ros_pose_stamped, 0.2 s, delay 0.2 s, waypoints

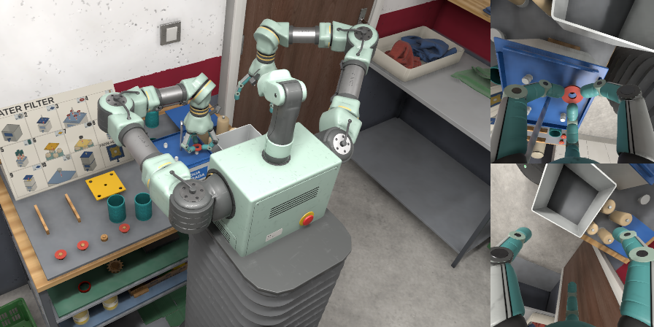R 449 -288 1112, 0 0 -100, 100 1 0, 134, tips 0 -75 146, 65 37 147, -65 37 147. L 436 -42 993, 0 0 -100, -71 -71 0, 27, tips 0 22 132, 19 -11 132, -18 -10 132. Base. Camera -574 601 2065, 56 -47 -68, -56 -82 11
right_pose: {position: {x: 0.4494, y: -0.2882, z: 1.1125}, orientation: {x: 0.703, y: 0.712, z: 0.002, w: 0.000}}
right_gripper: {position: 0.1337}
right_thumb: {thumb_x: 0.0000, thumb_y: -0.0752, thumb_z: 0.1463}
right_index: {index_x: 0.0647, index_y: 0.0372, index_z: 0.1468}
right_middle: {middle_x: -0.0647, middle_y: 0.0372, middle_z: 0.1468}
left_pose: {position: {x: 0.4365, y: -0.0417, z: 0.9932}, orientation: {x: -0.924, y: 0.382, z: 0.002, w: 0.000}}
left_gripper: {position: 0.0268}
left_thumb: {thumb_x: 0.0000, thumb_y: 0.0222, thumb_z: 0.1323}
left_index: {index_x: 0.0188, index_y: -0.0107, index_z: 0.1323}
left_middle: {middle_x: -0.0178, middle_y: -0.0101, middle_z: 0.1323}
base: {forward: 0.0000, left: 0.0000, turn_left: 0.000}

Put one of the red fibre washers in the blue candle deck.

right_pose: {position: {x: 0.4495, y: -0.2882, z: 1.1123}, orientation: {x: 0.704, y: 0.710, z: 0.003, w: 0.000}}
right_gripper: {position: 0.1339}
right_thumb: {thumb_x: 0.0000, thumb_y: -0.0750, thumb_z: 0.1470}
right_index: {index_x: 0.0651, index_y: 0.0374, index_z: 0.1467}
right_middle: {middle_x: -0.0651, middle_y: 0.0374, middle_z: 0.1467}
left_pose: {position: {x: 0.4363, y: -0.0387, z: 0.9834}, orientation: {x: -0.924, y: 0.382, z: 0.002, w: 0.000}}
left_gripper: {position: 0.0121}
left_thumb: {thumb_x: 0.0000, thumb_y: 0.0173, thumb_z: 0.1293}
left_index: {index_x: 0.0124, index_y: -0.0071, index_z: 0.1289}
left_middle: {middle_x: -0.0114, middle_y: -0.0065, middle_z: 0.1287}
base: {forward: -0.0004, left: 0.0004, turn_left: 0.000}
